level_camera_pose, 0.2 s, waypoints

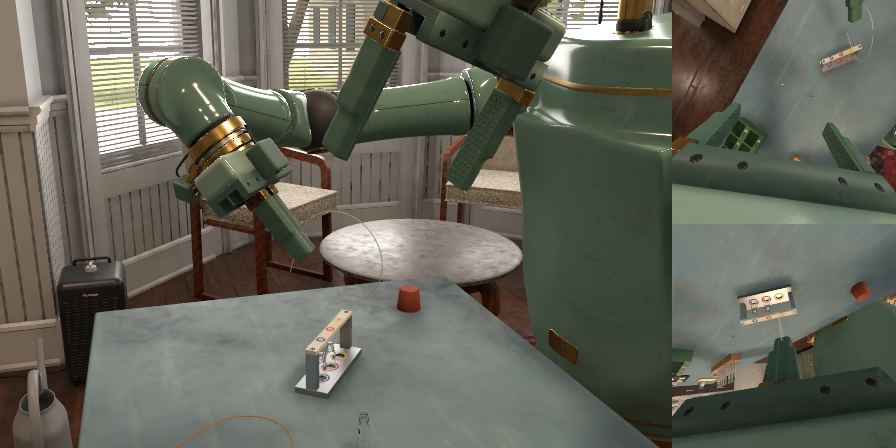R -38 229 676, 61 76 -20, 33 -1 94, 0. L 50 85 449, -43 90 9, 76 30 58, 110. Camera 1219, 0 29 96, 100 0 0
R491557419561576480533499594000 L512521362457590509576530558110

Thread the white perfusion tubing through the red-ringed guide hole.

R496560414571565473536499593000
